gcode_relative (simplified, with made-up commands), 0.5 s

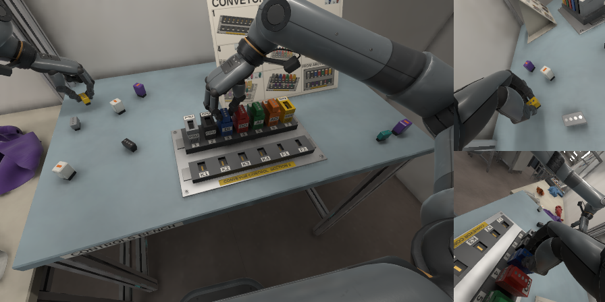R 506 -88 974, 4 3 -100, -14 99 3, 11, tips 16 31 123, 25 60 124, 6 58 125, -14 43 56. L 713 307 934, 0 0 -100, -47 88 0, 11, tips 17 -33 123, 25 -62 124, 6 -60 125, -13 -42 57. Base. Camera 122 -15 1316, 61 -13 -79, -20 -98 0

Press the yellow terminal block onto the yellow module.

T1 G91 G1 X1.1 Y2.8 Z14.7 A0.0 B0.0 C0.0 S14.2
T1 M100 (thumb) -6.3 -43.4 22.8
T1 M100 (index) 2.0 22.1 9.7
T1 M100 (middle) 0.0 24.3 13.0
T2 G91 G1 X-4.2 Y-12.0 Z53.4 A0.0 B-0.1 C-0.5 S0.0
